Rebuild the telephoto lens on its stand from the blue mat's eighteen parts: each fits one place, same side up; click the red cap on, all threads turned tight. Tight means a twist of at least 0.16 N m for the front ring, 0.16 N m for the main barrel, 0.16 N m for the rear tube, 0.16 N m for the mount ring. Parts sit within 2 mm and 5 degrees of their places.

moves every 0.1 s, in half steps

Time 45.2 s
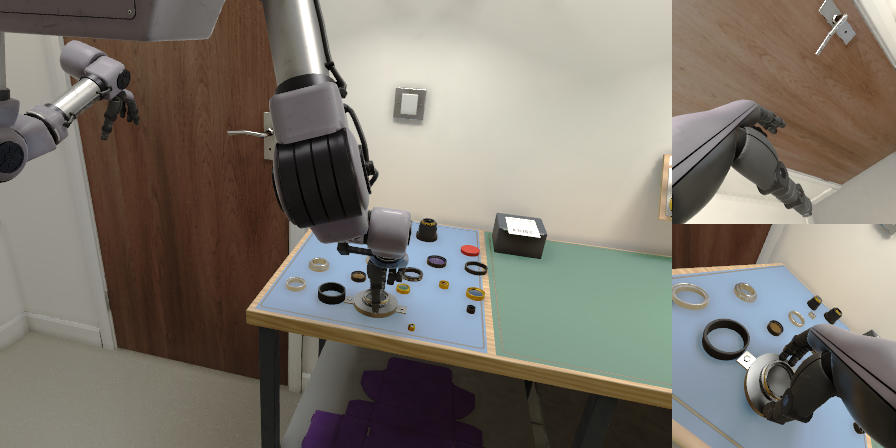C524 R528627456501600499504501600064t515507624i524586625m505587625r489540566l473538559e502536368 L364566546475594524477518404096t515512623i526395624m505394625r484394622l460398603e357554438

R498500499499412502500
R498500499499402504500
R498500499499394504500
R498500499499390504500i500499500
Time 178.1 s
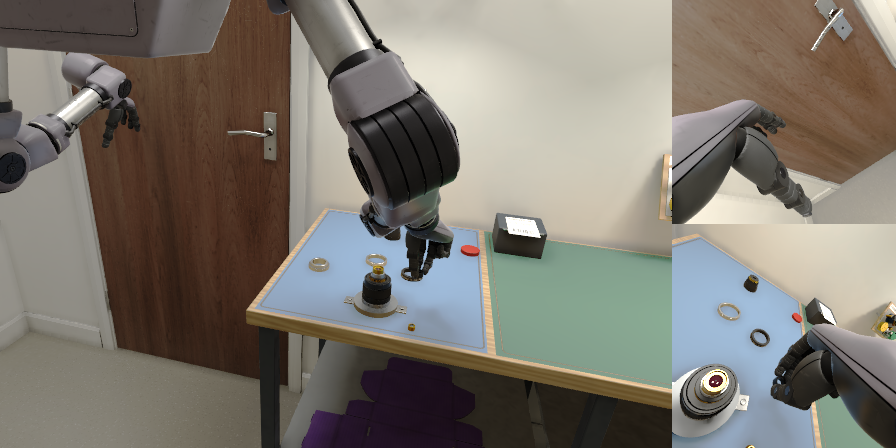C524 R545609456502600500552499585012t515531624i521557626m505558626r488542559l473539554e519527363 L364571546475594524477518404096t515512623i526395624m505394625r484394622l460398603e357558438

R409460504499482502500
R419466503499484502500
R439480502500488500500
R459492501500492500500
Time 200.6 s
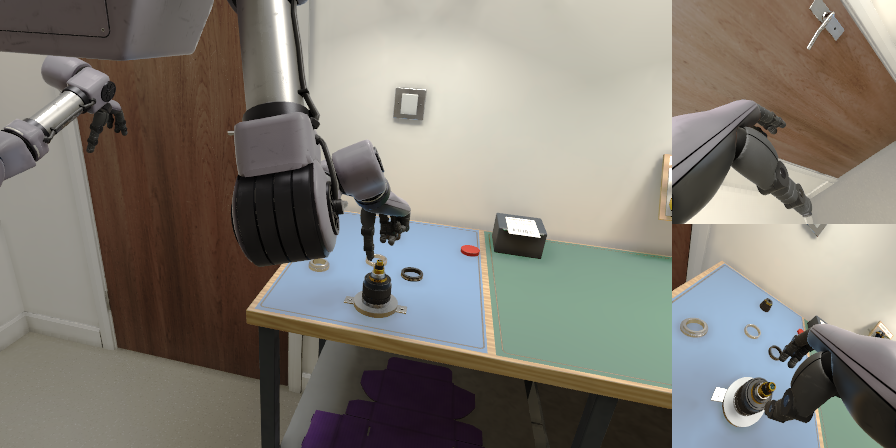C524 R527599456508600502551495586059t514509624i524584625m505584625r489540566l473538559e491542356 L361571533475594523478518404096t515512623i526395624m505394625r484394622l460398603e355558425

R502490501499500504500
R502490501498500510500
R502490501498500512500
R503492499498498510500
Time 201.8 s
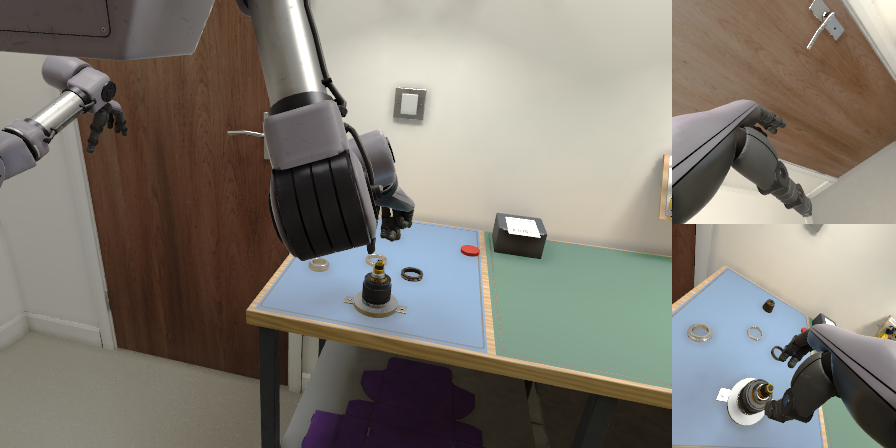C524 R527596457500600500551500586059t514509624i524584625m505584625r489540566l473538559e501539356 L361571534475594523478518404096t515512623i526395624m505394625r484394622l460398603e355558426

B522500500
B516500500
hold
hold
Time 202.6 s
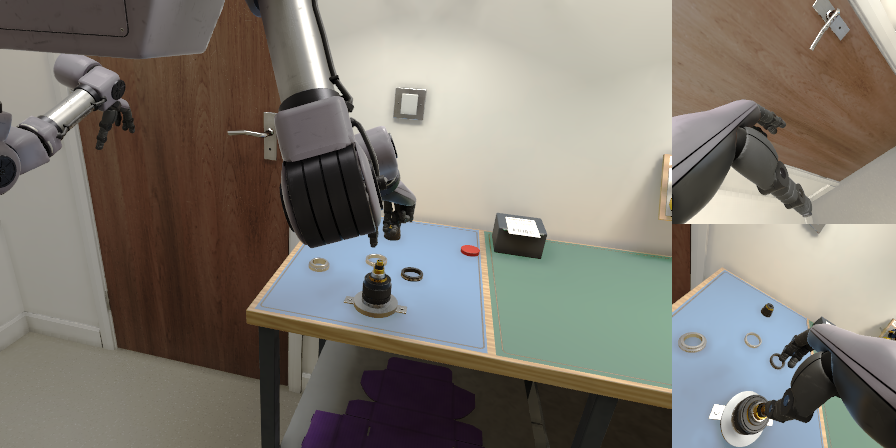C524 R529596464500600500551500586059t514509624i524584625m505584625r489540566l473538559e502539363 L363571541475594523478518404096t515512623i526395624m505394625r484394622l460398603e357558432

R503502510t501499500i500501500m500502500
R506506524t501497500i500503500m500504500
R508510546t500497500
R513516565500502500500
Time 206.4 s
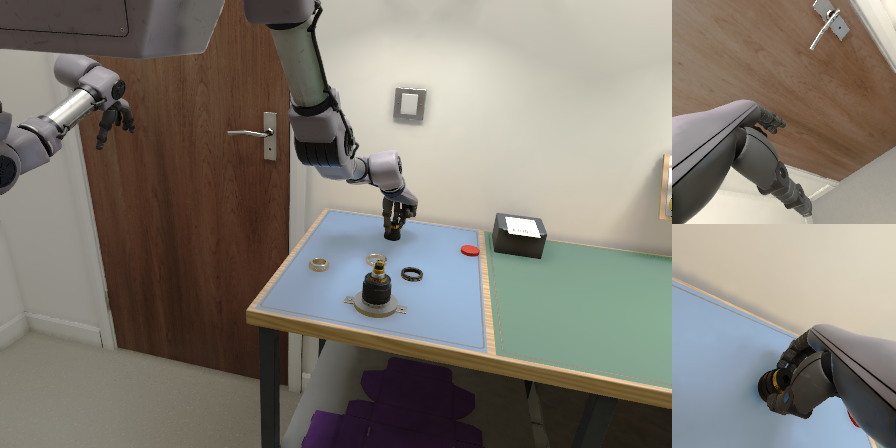C524 R546625543500600500556500583035t515518624i522569625m505569626r489540566l473538559e498547456 L363571541475594523478518404096t515512623i526395624m505394625r484394622l460398603e357558432

Rt501517497i500496499m500494498r500500497l500500497
R500498500t501512498i500496499m500495498
R500492500i500495499m500494498r500500497l500500498
R501482498i500494499m500493498r500500497l500500498
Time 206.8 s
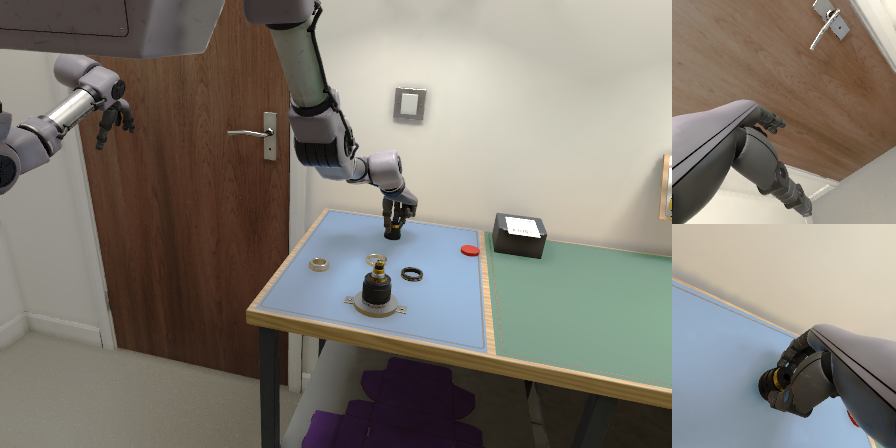C524 R546625543500600500556500583033t515522624i523570625m505570625r489540563l473538556e497547455 L363571541475594523478518404096t515512623i526395624m505394625r484394622l460398603e357558433

R499472485t500511498l500500498
R493466467500498500500r500500497l500500498
R486466441499496502500t501513498i500494499m500493498l500501498
R484464421500494500500t501515497i499493498m500492497r500501497l500501498
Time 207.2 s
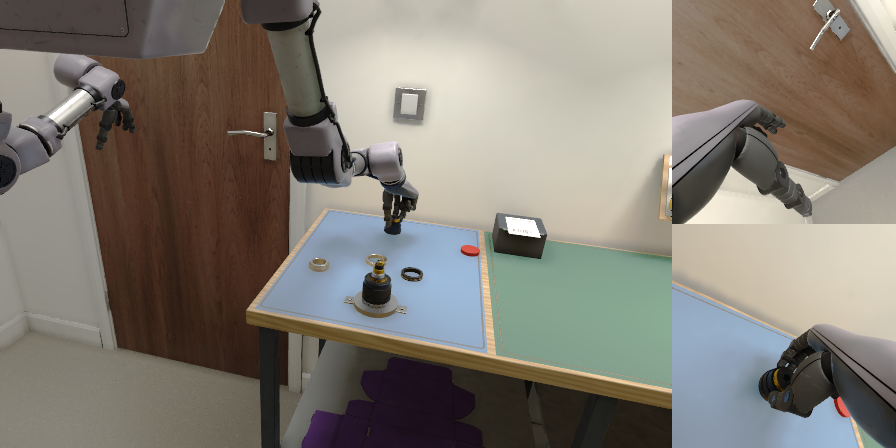C524 R544618535500600500555500584033t515522624i522569625m505569625r489540559l473538554e496553443 L363571541475594523478518404096t515512623i526395624m505394625r484394622l460398603e356558433

R483466405500494500500l500501498
R480464396499494502500r500501498l500501498
R478464391499494502500r500501499
R478464391498494499500
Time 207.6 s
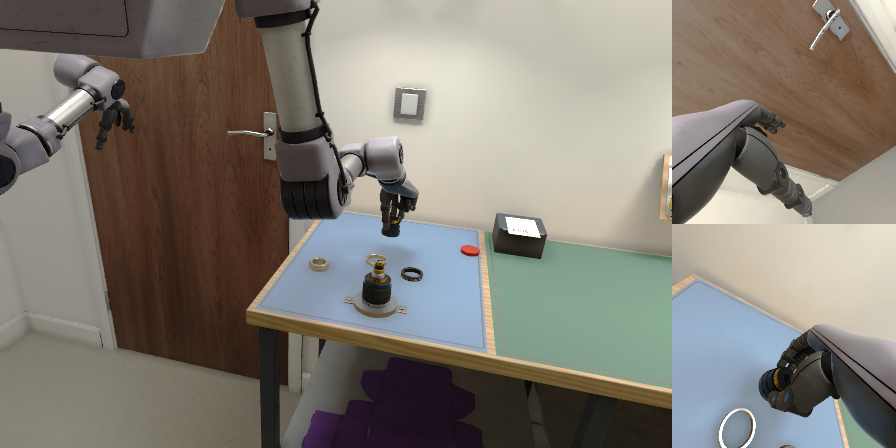C524 R540610513500600501551499586032t515522624i522569625m505569625r488541557l472539552e495559418 L363571541475594523478518404096t515512623i526395624m505394625r484394622l460398603e356558433

R477464388498494499500r500501499l500501499
R478464391499494502500
R479464389499494502500
R480464391497494501500
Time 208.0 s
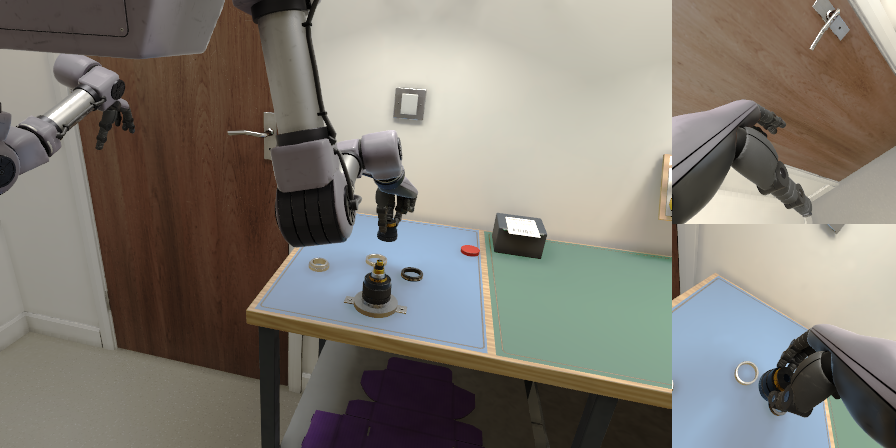C524 R534601489501600500547499588032t515522624i522569625m505569625r488542556l472540551e498555390 L363571541475594523478518404096t515512623i526395624m505394625r484394622l460398603e356558433

R478464391497492501500
R479466393500494500500
R483472405500494500500
R487478424
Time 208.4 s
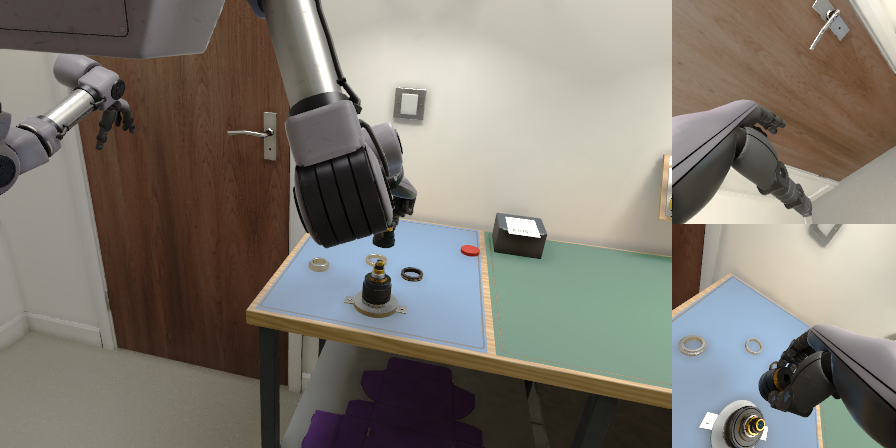C524 R530594466501600500543500590032t515522624i522569625m505569625r488542556l472540551e507538364 L362571541475594523478518404096t515512623i526395624m505394625r484394622l460398603e356558433

R488488444499496502500
R490500460
R495508479
R498512493
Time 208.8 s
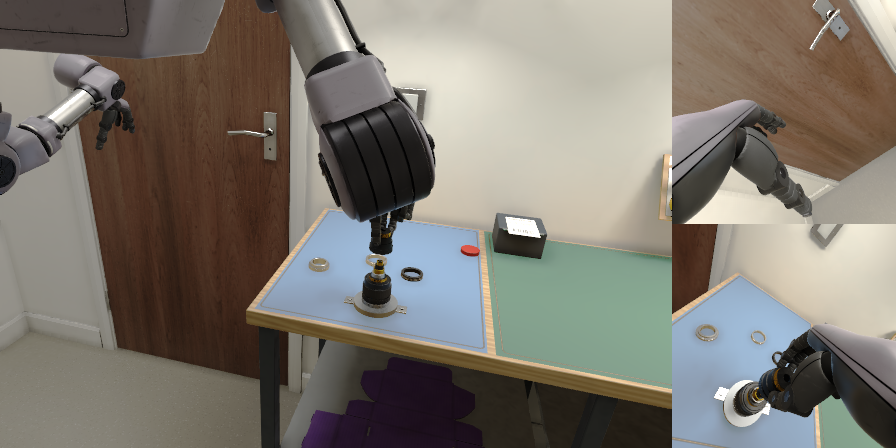C524 R528593457501600500541500591032t515522624i522569625m505569625r488542556l472540551e512528355 L363571541475594523478518404096t515512623i526395624m505394625r484394622l460398603e356558433

R499510497
R500504500
hold
hold
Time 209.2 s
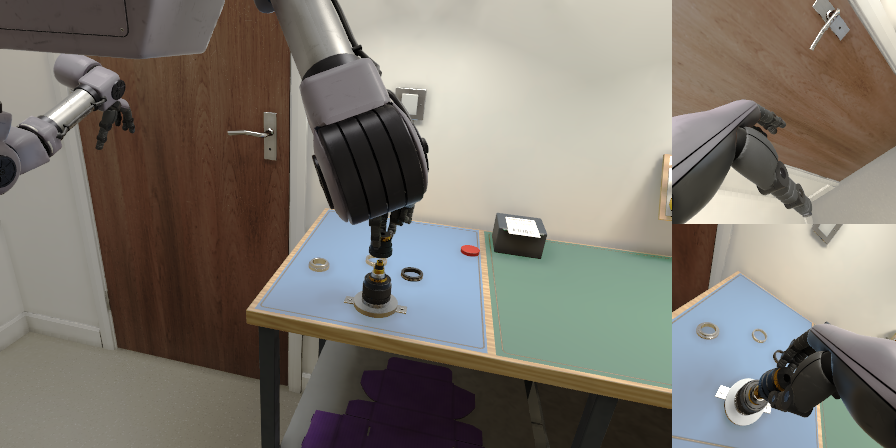C524 R528594457501600500541500591032t515522624i522569625m505569625r488542556l472540551e511528355 L363571541475594523478518404096t515512623i526395624m505394625r484394622l460398603e357558433

hold
hold
R500500500
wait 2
R500512500
R499526497499500497500
R498534499
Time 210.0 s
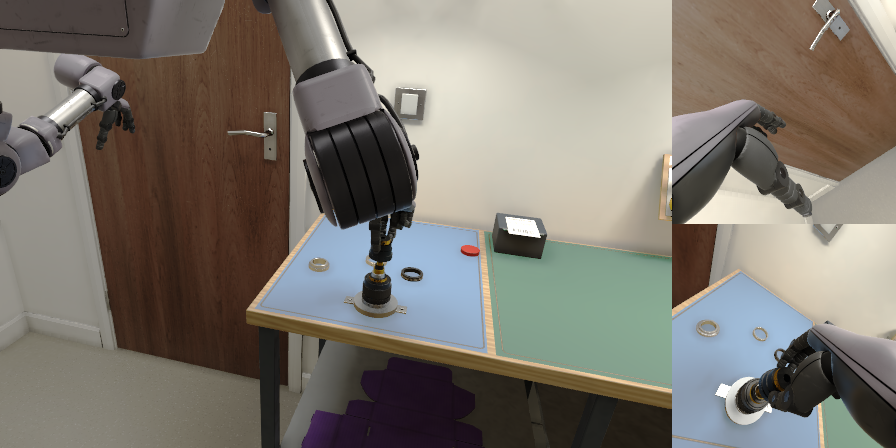C524 R528597456501600499541500591032t515522624i522569625m505569625r488542556l472540551e507531355 L363571541475594523478518404096t515512623i526395624m505394625r484394622l460398603e357558432

R497534501
R500532500
R500528500
R500522500
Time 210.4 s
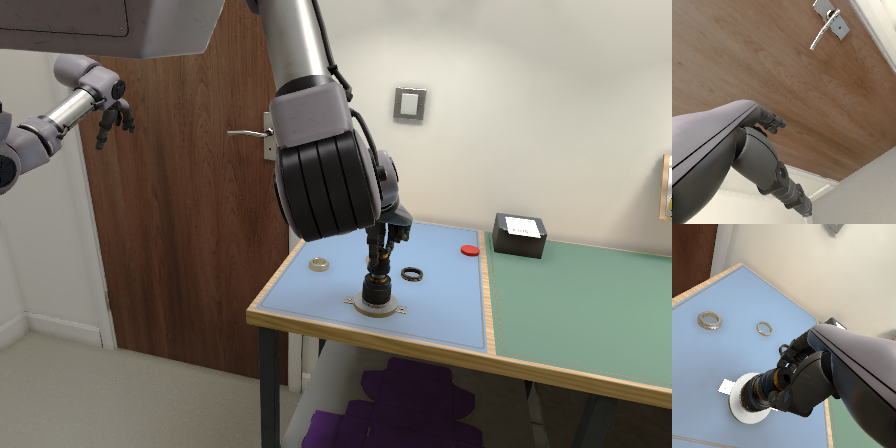C524 R527605456502600499541500591032t515522624i522569625m505569625r488542556l472540551e501535357 L363571541475594523478518404096t515512623i526395624m505394625r484394622l460398603e357558432

R500516500
R500510500
R500506500
R502506501
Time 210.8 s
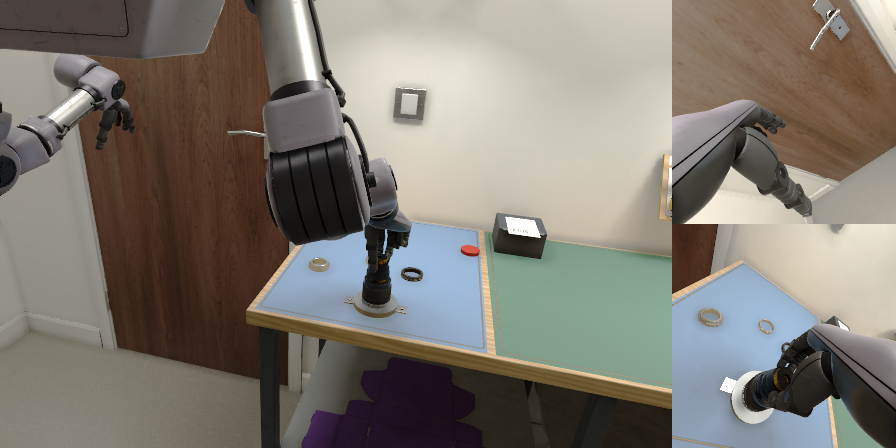C524 R527607456502600499541500591032t515522624i522569625m505569625r488542556l472540551e499537358 L363571541475594523478518404096t515512623i526395624m505394625r484394622l460398603e357558432

R500508500
R500504500
hold
hold
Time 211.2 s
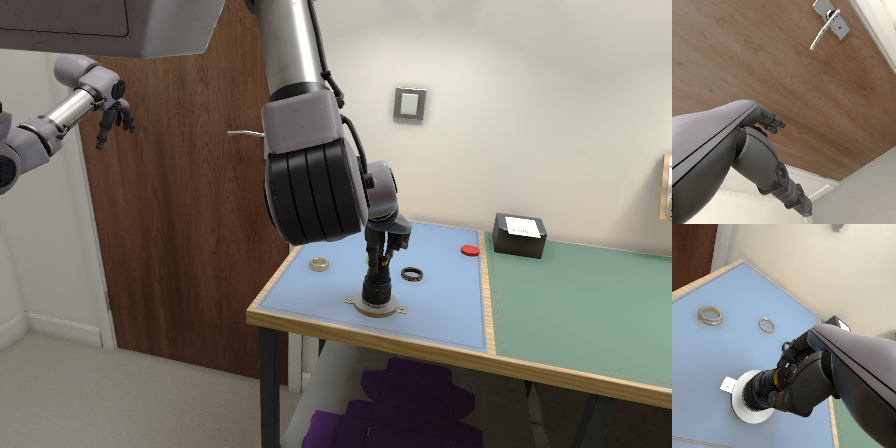C524 R527608456502600499541500591032t515522624i522569625m505569625r488542556l472540551e498537359 L363571541475594523478518404096t515512623i526395624m505394625r484394622l460398603e357558432

R500502500500540500500
R502502501500580500500t501513497i500495499m500493498r500501500
R499502502500592500500
R502502501498594499500m500494498
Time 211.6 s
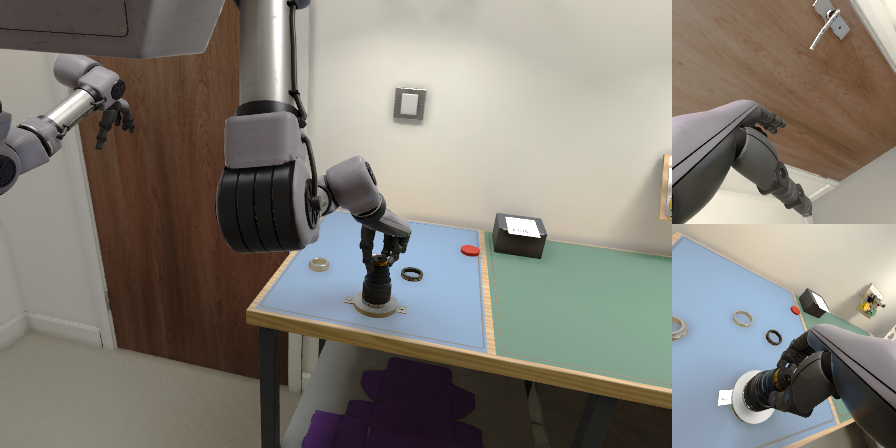C524 R528608457501600499578500563033t514522624i522569625m505569625r488543556l472540551e483545365 L362571541475594524478518404096t515512623i526395624m505394625r484394622l460398603e357558432

R502502501498596499500t502512498
R502502501498594499500i500496499
R500502500498594499500
R500502500500596500500m500494499
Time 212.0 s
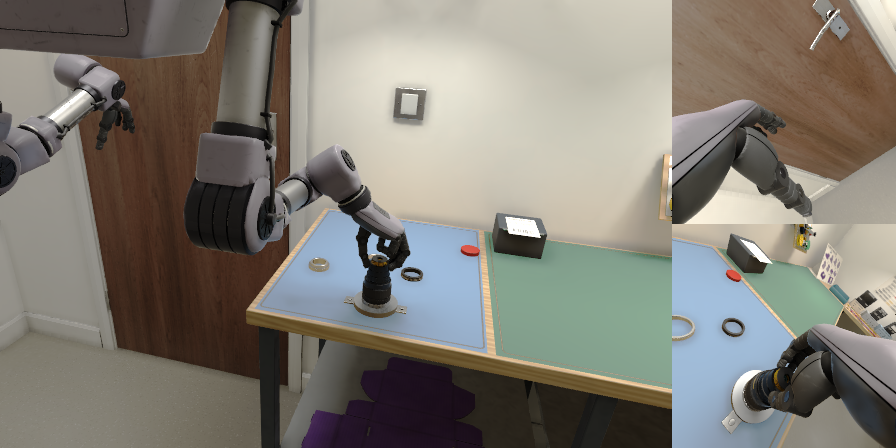C524 R528608457500600499600500495033t515522624i522569625m505570625r488543556l472540551e471554383 L363571541475594524478518404096t515512623i526395624m505394625r484394622l460398603e357558432

R500502500500594500500
R500502500497590501500
R500502500497556501500
R500502500497518501500
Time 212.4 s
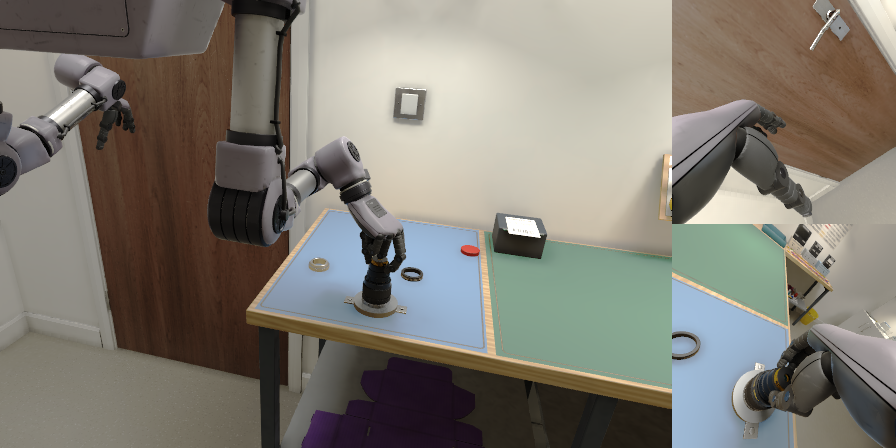C524 R528608456499600499581500441032t514522624i523570625m505570625r488543556l472540551e474558398 L363571541475594524478518404096t515512623i526395624m505394625r484394622l460398603e357558432

Rt502510498i500495499
hold
Rt501507499i500496500m500495499
Rt500503500i500499500m500498500
Rt499500500i500501500m500501500
Rt500499500
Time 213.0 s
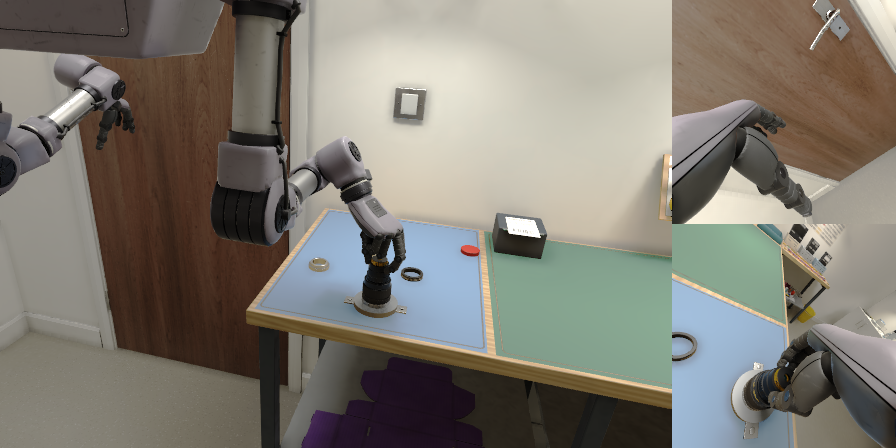C524 R528608456499600498580500440035t515521624i523571625m505571626r488543556l472540551e474559398 L363571541475594523478518404096t515512623i526395624m505394625r484394622l460398603e357558432

R500502500502490501500i500501500m500501500
R501502498503454499500t500499500i500501500m500501500
R499500497505416498500t500497500i500503500m500503500
R497500497503396499500t500496500i500503500m500504500
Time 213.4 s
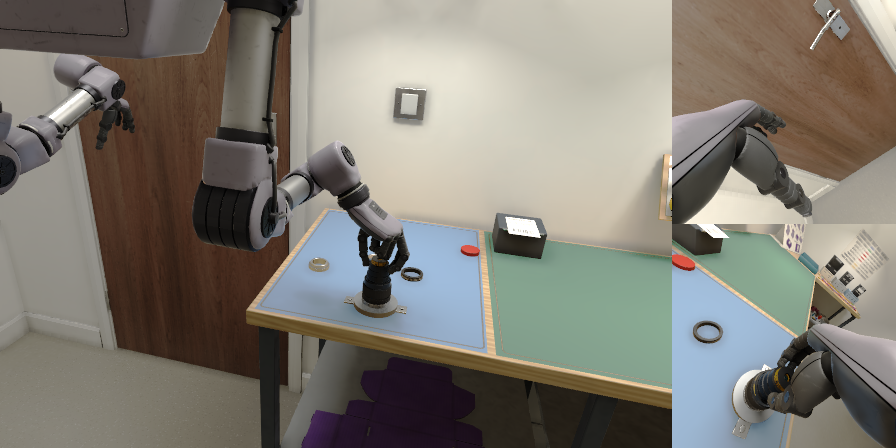C524 R528609456499600500598501479039t515519624i523573625m505574626r488543556l472540551e471556389 L362571541475594523478518404096t515512623i526395624m505394625r484394622l460398603e357558433

R500498500503394499500
R501498503503390499500t500499500i500502500m500502500r500498504l500499504
R498498499503392499500i500502500r500499505l501497505
R498498499502390501500r500499505l501498506
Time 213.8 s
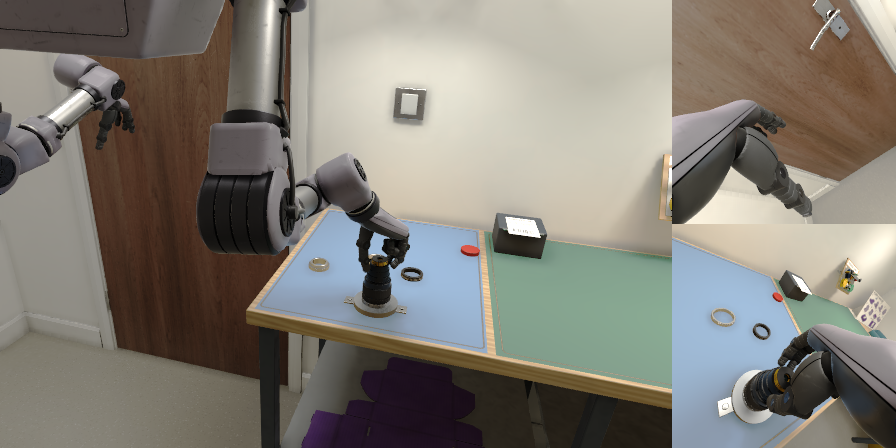C524 R528609456500600499581500558044t515517624i523576625m505576626r488542560l473538555e479547369 L362571541475594523478518404096t515512623i526395624m505394625r484394622l460398603e356558433

R500498500502392501500r500499505l500499505
R500498500502392501500r500499505
R498498499501392503500r500499504l500500502
R500498500501396503500r500499502
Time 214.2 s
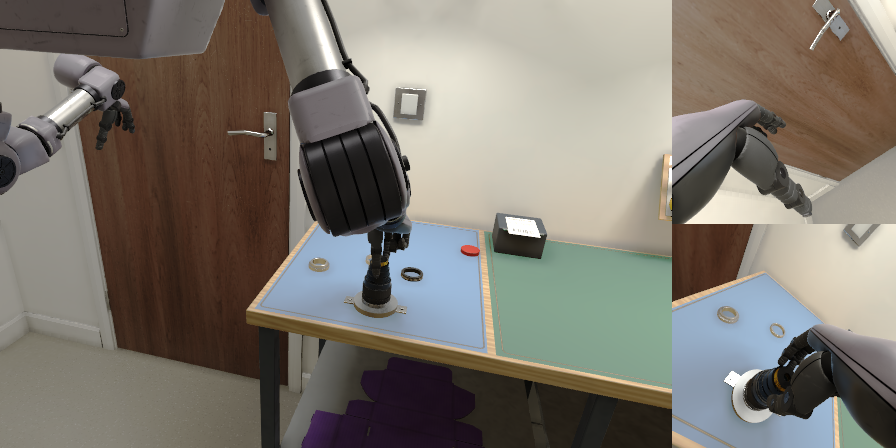C524 R528609456501600499513501599044t515517624i523576625m505576626r489541565l473538559e507533358 L363571541475594523478518404096t515512623i526395624m505394625r484394622l460398603e356558433

R499498502501400503500
R500498500501402503500
R500498500501404503500
R503498499499402502500
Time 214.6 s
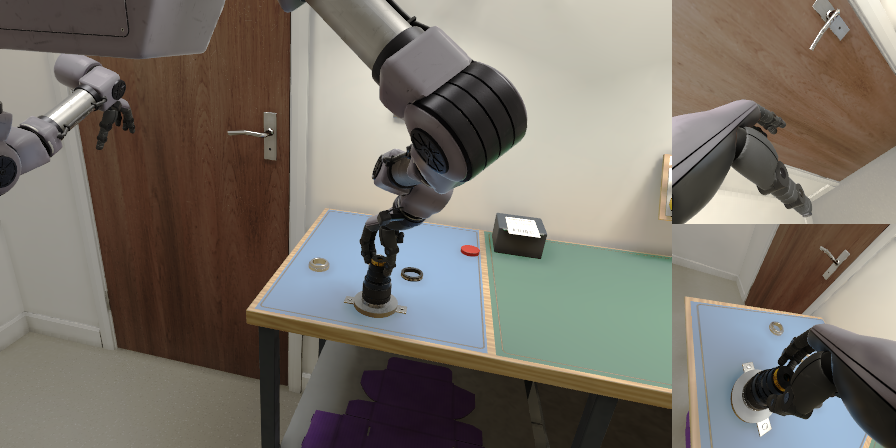C524 R528609456501600500444501583044t515517624i523576625m505576626r489540566l473538559e534520366 L363571541475594523478518404096t515512623i526395624m505394625r484394622l460398603e357558433

R500498500499396502500
R499496502499392502500
R497496501499390504500
R498498499499388504500
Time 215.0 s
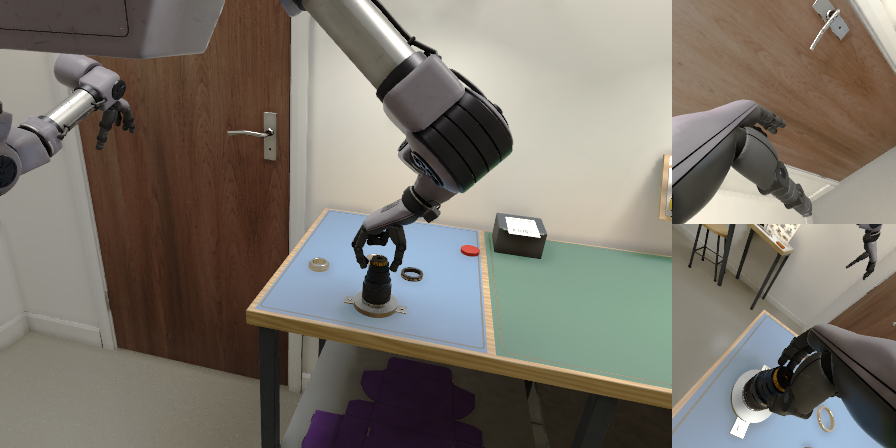C524 R528608456500600501401500516044t515517624i523576625m505576626r489540566l473538559e538528380 L363571541475594523478518404096t515512623i526395624m505394625r484394622l460398603e357558432

R500498500497388501500
R500498500498416499500
R499498502497460501500
hold
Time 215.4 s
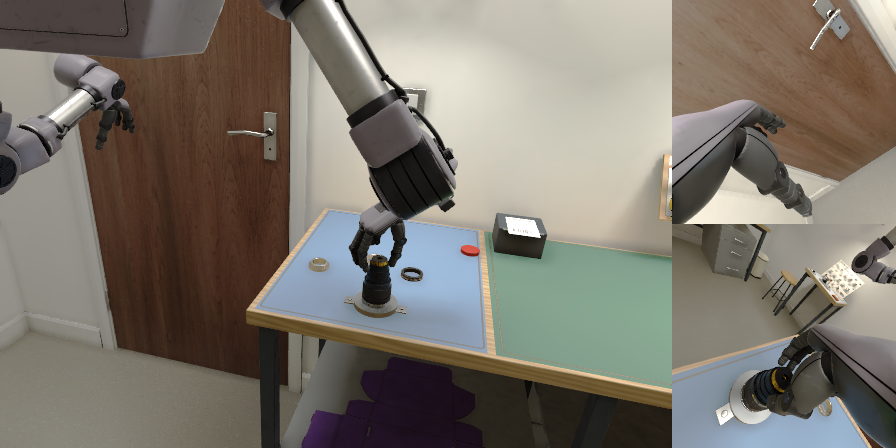C524 R527608456499600501405499468044t515517624i523576625m505577626r489540566l473538559e528542392 L363571541475594524478518404096t515512623i526395624m505394625r484394622l460398603e357558432

hold
R500500500
Rt500504500i500497500m500496500
Rt500505500i500495500m500494500
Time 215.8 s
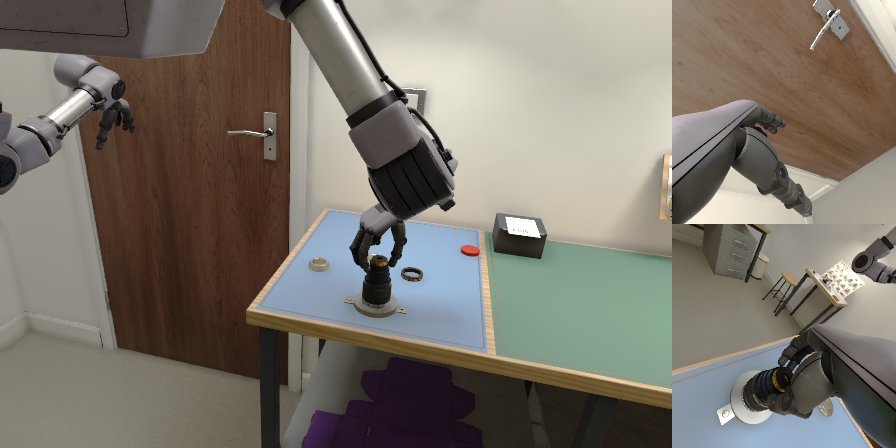C524 R528608456499600500405499468041t515519624i523575625m505574626r489540566l473538559e527542393 L363571541475594523478518404096t515512623i526395624m505394625r484394622l460398603e357558432

R500500500501502498500t500505500
Rt500499500i500496500m500494500
R500500500500502500500t500499500i500496500m500494500
Ri500496500m500497500
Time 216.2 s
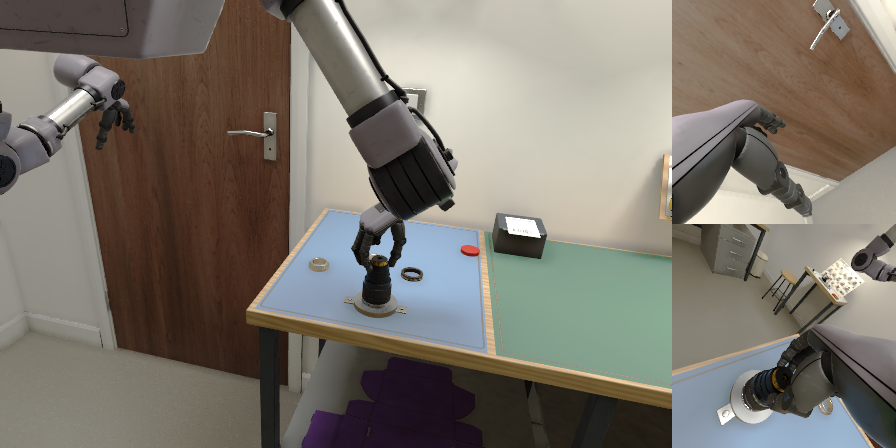C524 R527608456500600501405500469035t515519625i523570625m505568626r489540566l473538559e527542392 L362571541475594523478518404096t515512623i526395624m505394625r484394622l460398603e357558432

R500500500500502500500t500501500i500501500
Rt500506499i500499499m500497498
R502500501500502500500t501511498i500497499m500495498r500500497l500500498
Rt501513498i500495499m500493498
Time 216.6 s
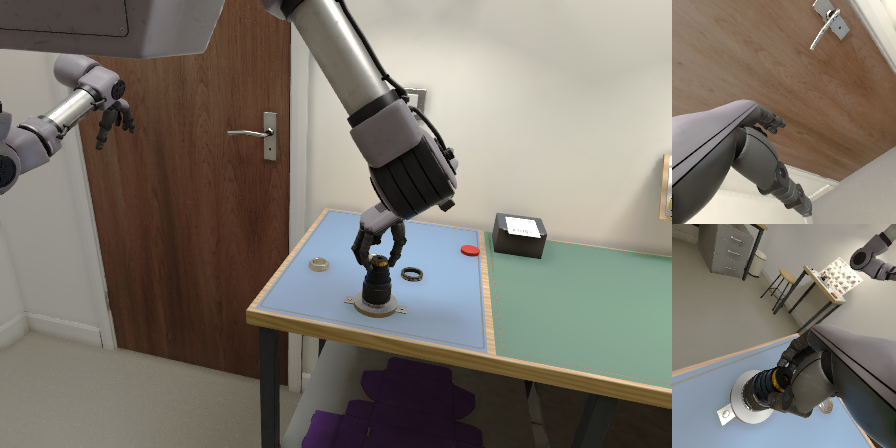C524 R528608456500600501405500470033t515521624i523570625m505568625r489540564l473538558e528542392 L363571541475594523478518404096t515512623i526395624m505394625r484394622l460398603e357558432

R500500500500524500500i500495499m500493498r500500497l500500497
R500500500500564500500i500494499r500500497
R500500500500592500500l500500498
R500500500500604500500i500495499r500500497l500500498
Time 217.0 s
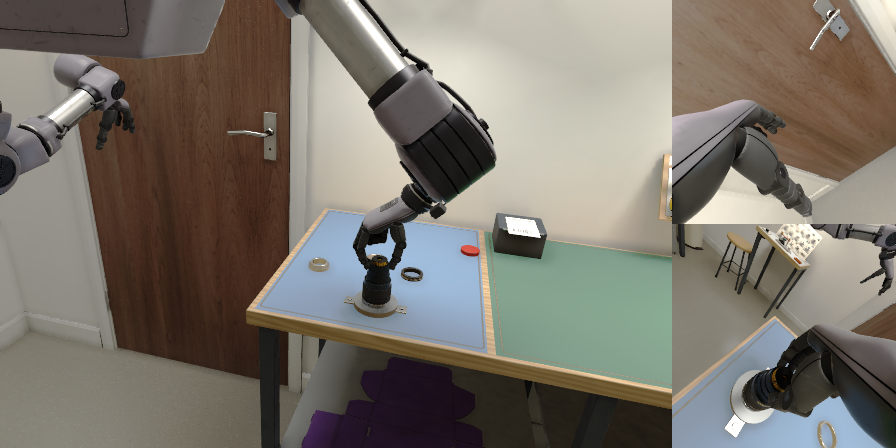C524 R527608456500600500402500521032t514521624i522569625m505568625r489540561l473538555e535532383 L363571541475594523478518404096t515512623i526395624m505394625r484394622l460398603e356558433

R500502500500610500500
R500502500502608501500r500501497l500501498
R501502498502606501500
R500502500502600501500r500501498l500501498
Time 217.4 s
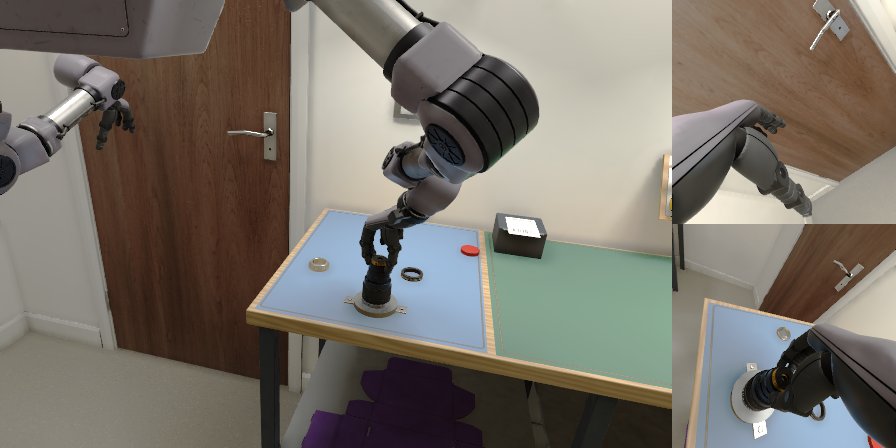C524 R528608456500600499447500585032t514521624i522569625m505568625r488541557l473539553e538518369 L363571541475594523478518404096t515512623i526395624m505394625r484394622l460398603e356558433

R498502499503598499500
R498500499501598498500
R497500501500598500500r500501499l500501499
R499502502501602498500
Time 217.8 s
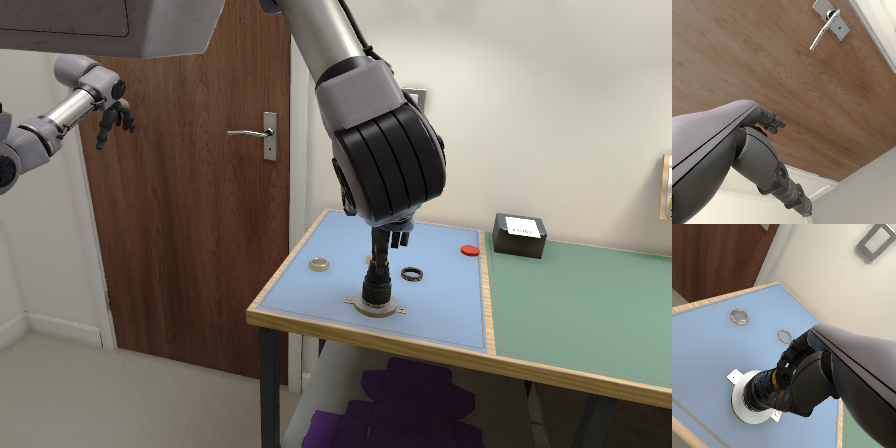C524 R528608456499600500518501598032t514521624i522569625m505568626r488542556l472539552e515529358 L363571541475594524478518404096t515512623i526395624m505394625r484394622l460398603e356558432

R500502500501610498500
R500502500501610498500
R499502502499612497500
R499502502498608499500
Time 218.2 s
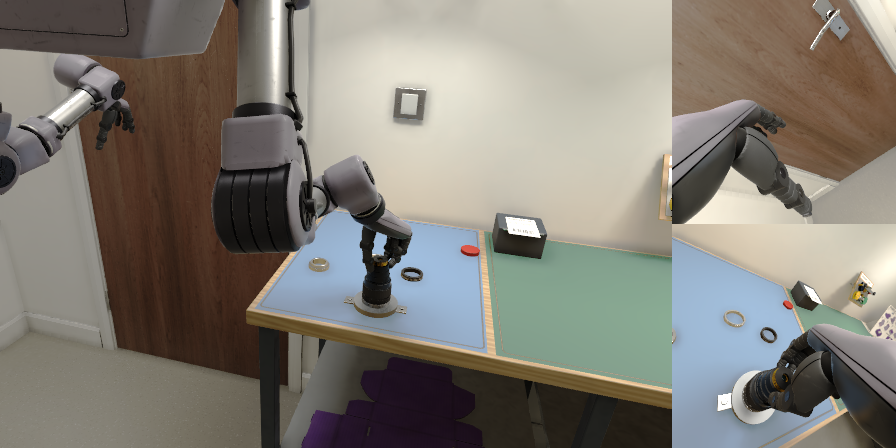C524 R528608456499600500585500553032t514521624i522569625m505568625r488542556l472540551e484544365 L363571541475594524478518404096t515512623i526395624m505394625r484394622l460398603e357558432

R499502502498608499500
R500502500498608499500t504512498r500501500l500501499
R499500502498612499500
R499500502498612499500
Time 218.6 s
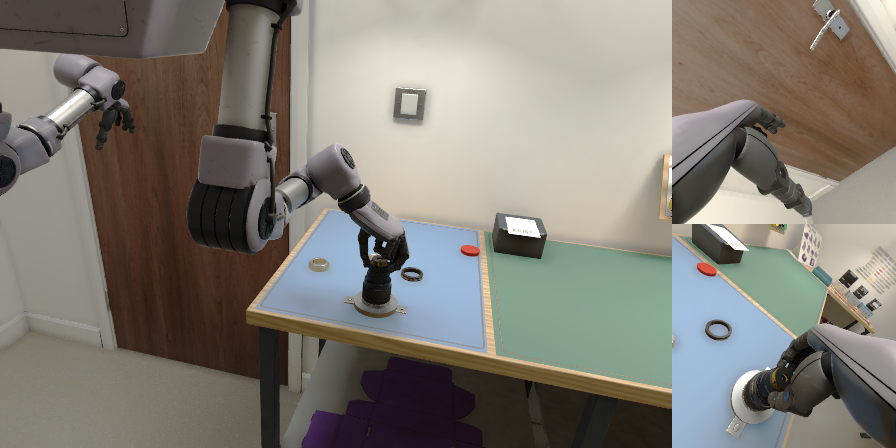C524 R528608456500600501597501474033t515521625i522569625m505568625r488543556l472541550e471554384 L362571541475594524478518404096t515512623i526395624m505394625r484394622l460398603e357558432

R499500502498602499500
R499500502498562499500
R499500504498524499500
hold
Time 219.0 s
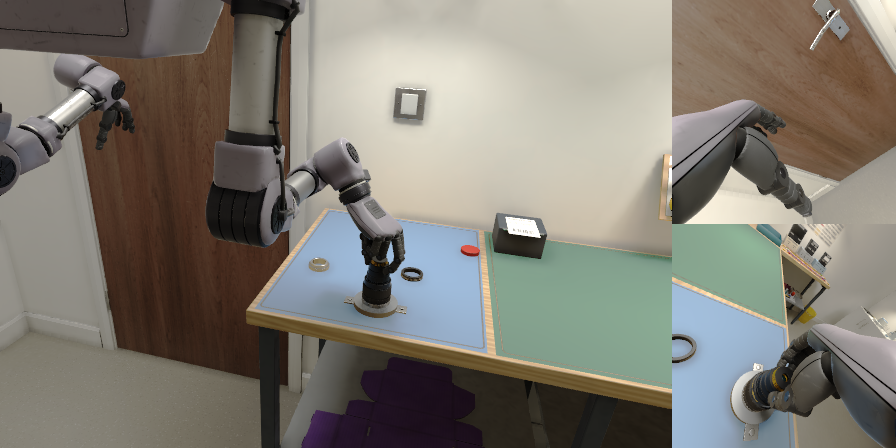C524 R528608456501600500580499440032t515521625i522569625m505568625r488543556l472541550e473558397 L363571541475594523478518404096t515512623i526395624m505394625r484394622l460398603e357558432

hold
Rt501509498i500496499m500495498
Rt500503500i500499500m500498500
R501500503501498503500t500499500i500501500m500501500
R501500503501490503500
R499500502500454500500t501499500i500501500m500501500
